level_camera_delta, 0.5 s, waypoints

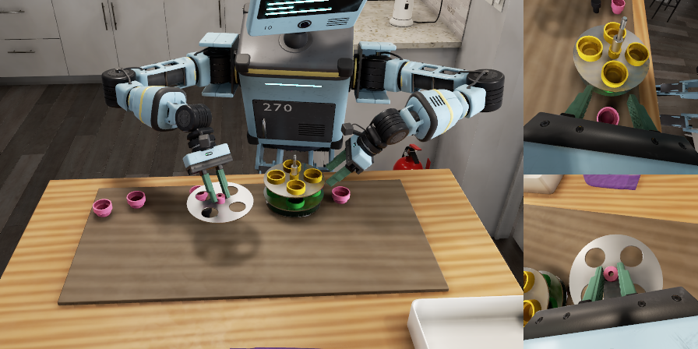R -110 790 1047, 32 75 -58, -88 0 -48, 24. L 185 810 1172, -67 74 8, 11 -1 99, 62. Base. Camera 920, 0 57 82, 100 1 0

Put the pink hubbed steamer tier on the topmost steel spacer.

R592436564500457500476 L533542507500483500500 B500500500
